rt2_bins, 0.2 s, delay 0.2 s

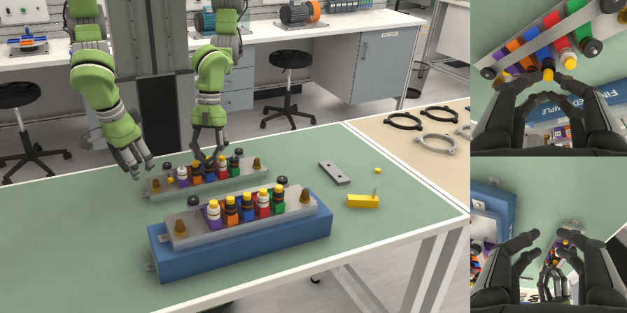R 445 -157 168, -9 23 -97, -94 -35 0, 26, tips 18 -21 147, 18 21 146, -18 21 147, -18 -21 147. L 376 40 107, 22 -12 -97, 50 87 0, 13, tips 18 14 146, 18 -16 146, -18 -7 146, -18 5 146. Base. Camera 1269 -233 680, -79 31 -52, 37 93 0

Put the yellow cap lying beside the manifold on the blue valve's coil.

0 128 128 128 128 128 128 203 128 128 128 128 128 128 128 128 128 128 128 128 128 128 127 128 128 128 255 128 128 128 128 128 128 128 128 128 128 128 128 128 128 128
